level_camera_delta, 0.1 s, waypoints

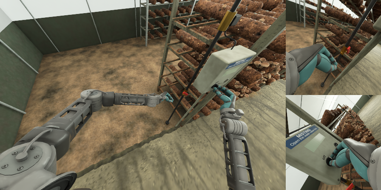R 437 432 363, -40 1 92, 92 0 40, 9, tips 15 39 125, 21 62 126, 4 63 126, -12 51 122. L 232 648 419, 77 62 -15, -14 -6 -99, 0, tips 14 -41 123, 21 -51 126, 4 -49 125, -12 -51 122. Base. Camera 1488, 0 81 59, 100 0 0

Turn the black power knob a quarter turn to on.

R500500500499500499491t504532483i499481492m500490495r500505500 L500499499500500499500t500497500i500503499m500500500r500500500 B500500500
